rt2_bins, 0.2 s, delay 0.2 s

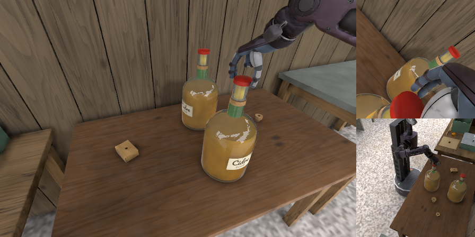R 511 -291 1058, 0 0 -100, 97 26 0, 56, tips 13 5 104, 20 73 106, 5 73 106, -8 35 51, -18 33 46. Base. Head -13 37. Camera 135 -23 1245, 78 -19 -60, -23 -97 0

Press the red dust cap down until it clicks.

0 127 129 135 128 128 128 80 128 128 128 128 128 128 128 128 128 128 128 129 128 128 128 128 128 128 128 128
